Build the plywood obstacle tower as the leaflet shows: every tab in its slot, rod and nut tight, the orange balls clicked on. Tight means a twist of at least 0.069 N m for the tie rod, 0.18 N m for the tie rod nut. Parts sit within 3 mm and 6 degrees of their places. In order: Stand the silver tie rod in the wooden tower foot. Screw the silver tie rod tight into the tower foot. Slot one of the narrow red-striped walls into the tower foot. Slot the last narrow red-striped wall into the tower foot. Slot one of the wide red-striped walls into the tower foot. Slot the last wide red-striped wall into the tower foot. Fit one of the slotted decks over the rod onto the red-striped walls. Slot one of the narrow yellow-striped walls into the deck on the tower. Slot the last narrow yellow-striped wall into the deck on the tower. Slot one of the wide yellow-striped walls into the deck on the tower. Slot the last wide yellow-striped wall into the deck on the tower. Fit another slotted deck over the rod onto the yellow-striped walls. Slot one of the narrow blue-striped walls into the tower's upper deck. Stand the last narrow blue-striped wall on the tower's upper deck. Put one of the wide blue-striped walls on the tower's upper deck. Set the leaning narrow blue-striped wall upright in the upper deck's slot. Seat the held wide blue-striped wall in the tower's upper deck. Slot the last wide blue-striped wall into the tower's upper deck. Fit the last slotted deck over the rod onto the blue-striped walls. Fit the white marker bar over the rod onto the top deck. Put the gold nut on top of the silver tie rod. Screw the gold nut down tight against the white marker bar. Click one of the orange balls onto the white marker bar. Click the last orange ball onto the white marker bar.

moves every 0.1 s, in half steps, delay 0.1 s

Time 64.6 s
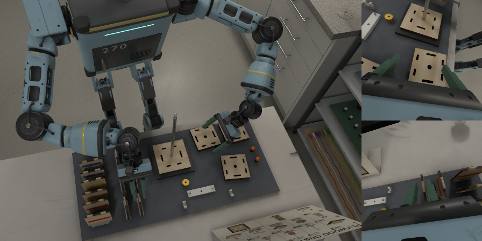C558 R481779343516575435403499474022e397735389 L549795417433571476466499594110e598713492

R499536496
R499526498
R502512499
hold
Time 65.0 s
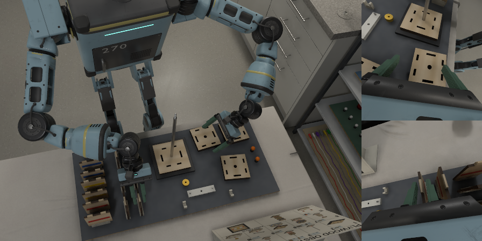C558 R481786343516574435403500475022e397738390 L549795417433571476466499594110e598713492

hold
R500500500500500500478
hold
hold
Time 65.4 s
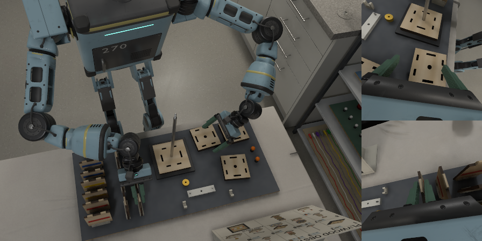C558 R481786343516574435403499475007e397738391 L549795417433571476466499594110e598713492

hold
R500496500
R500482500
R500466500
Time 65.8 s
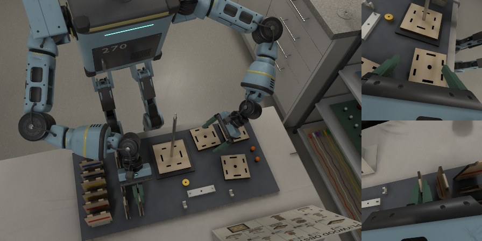C558 R481785343516574435403499475006e397738390 L549795417433571476466499594110e598713492

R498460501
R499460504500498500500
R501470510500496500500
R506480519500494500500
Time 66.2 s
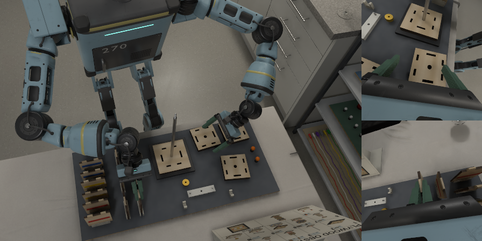C558 R481777343517574435404500474006e396735389 L549795417433571476466499594110e598713492

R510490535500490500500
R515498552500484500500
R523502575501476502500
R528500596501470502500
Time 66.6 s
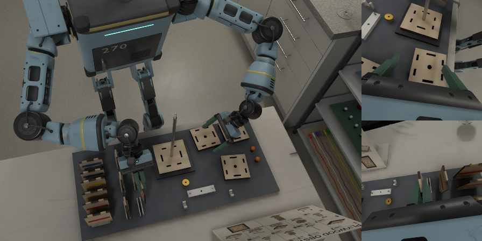C558 R484775352523574437407500464006e395735389 L549795417433571476466499594110e598713492

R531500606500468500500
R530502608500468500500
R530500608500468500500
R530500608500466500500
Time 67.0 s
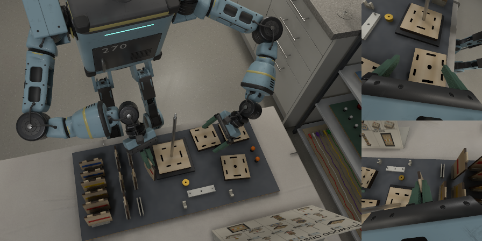C558 R491775375537574445418499443006e395737390 L549795417433571476466499594110e598713492

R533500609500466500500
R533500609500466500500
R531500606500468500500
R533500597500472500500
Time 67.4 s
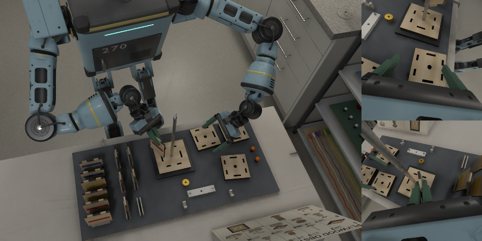C558 R498775399550574456435499424006e400740392 L549795417433571476466499594110e598713492

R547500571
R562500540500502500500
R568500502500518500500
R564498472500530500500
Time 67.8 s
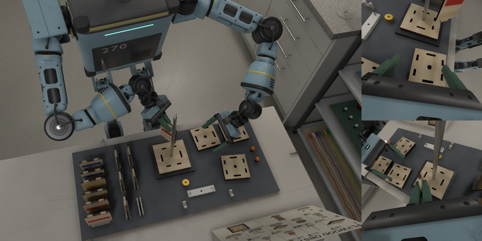C558 R509775412553574459440499420006e413744395 L549795417433571476466499594110e598713492

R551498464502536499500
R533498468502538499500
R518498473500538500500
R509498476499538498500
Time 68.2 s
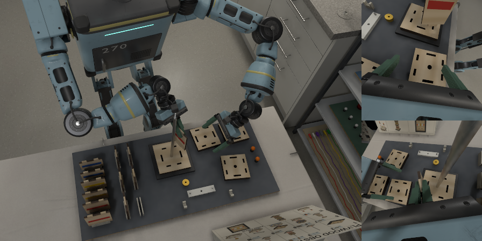C558 R519775405540575447421499439006e428745401 L549795417433571476466499594110e598713492

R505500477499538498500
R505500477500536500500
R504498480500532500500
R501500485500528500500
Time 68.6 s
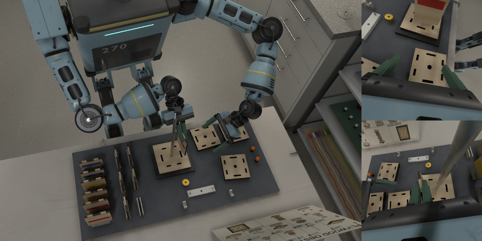C558 R520775400524575438407499463006e436745406 L549795417433571476466499594110e598713492

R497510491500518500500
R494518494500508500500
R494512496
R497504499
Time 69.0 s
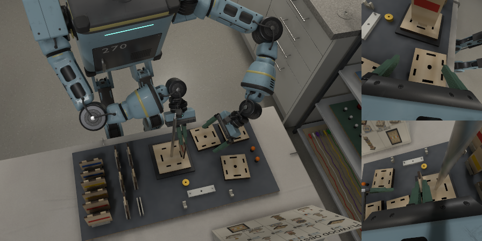C558 R519778398516575435403499474006e440746408 L549795417433571476466499594110e598713492

R500500500
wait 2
R501500497
R503500495
R503504497
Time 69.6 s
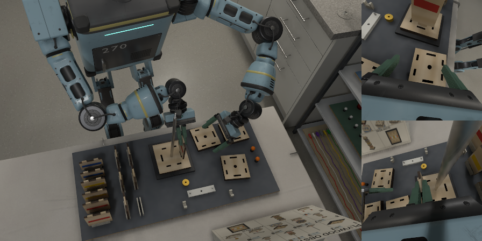C558 R519778397516575435403499474006e439746408 L549795417433571476466499594110e598713492

R502508499
R500510500
R498508501
R498510501
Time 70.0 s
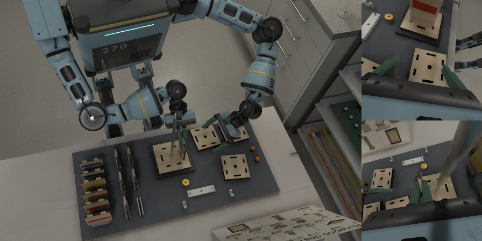C558 R520779397517575435404499474006e439746408 L549795417433571476466499594110e598713492

R500510500
R500510500
R500510500
R500510500
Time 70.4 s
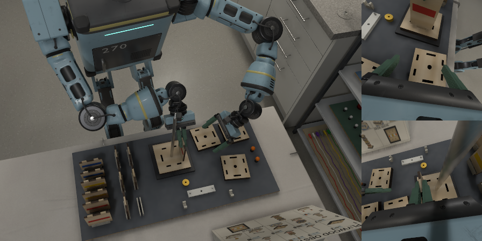C558 R520781397516575435403499474006e439747409 L549795417433571476466499594110e598713492

R500510500
hold
hold
R500502500500500500510
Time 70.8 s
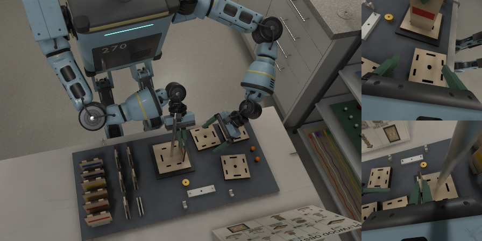C558 R520783397517574435404499474006e439748409 L549795417433571476466499594110e598713492

R500498500
R500482500
R498464501
R499456503
